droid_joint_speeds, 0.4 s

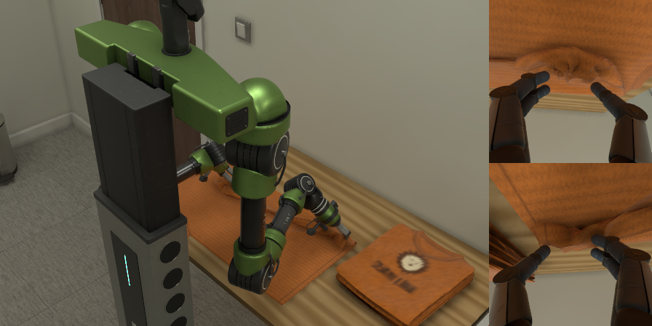R joints -22 -10 113 -48 -92 -64, 484 -172 826, 50 0 -87, -1 100 0, 60, tips 0 -39 145, 12 38 147, -12 38 147. L joints -9 -26 127 -45 -82 -71, 401 261 840, 50 1 -87, -1 100 0, 60, tips 0 39 146, 12 -38 146, -12 -38 147. Torso joints 615. Base. Camera -701 -1036 2109, 55 60 -58, 74 -67 0

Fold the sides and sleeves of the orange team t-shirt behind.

[0.03, 0.10, -0.01, 0.05, -0.15, -0.19, 0.33, 0.000, -0.038, 0.000, 0.000, 0.035, 0.001, 0.000, 0.036, -0.001, 0.04, 0.14, -0.02, 0.06, -0.17, -0.22, 0.52, 0.000, 0.000, 0.000, 0.000, 0.000, 0.000, 0.000, 0.000, 0.000, 0.000, 0.000, 0.000, 0.000]
